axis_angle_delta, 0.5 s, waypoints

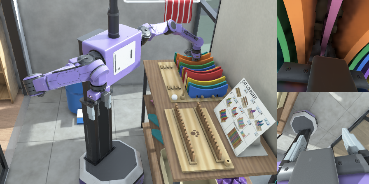R 329 -428 419, 0 0 -100, 0 -100 0, 94. L 222 794 53, 0 0 -100, 68 -74 0, 15. Base. Camera 1026 -1141 1244, -46 67 -59, 81 59 4

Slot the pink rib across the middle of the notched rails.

right position: 0.0 0.0 0.0
left position: 0.3 -0.6 12.9; gripper: 0.7
base: 0.0 0.0 0.0
